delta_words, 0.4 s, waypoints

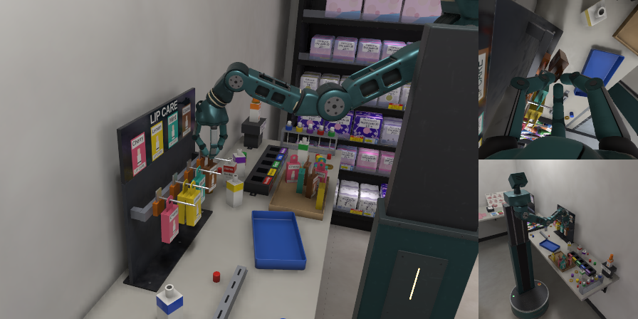R -62 458 1063, 0 100 0, 95 0 -30, 10, tips 0 -15 152, 11 6 151, -11 6 152. Base. Camera 708, 2 41 91, 100 -5 0

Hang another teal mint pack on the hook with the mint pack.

R right 15 up 20 near 4 tipaway 0 open 1t500500501i500500500m499501500 B500500500
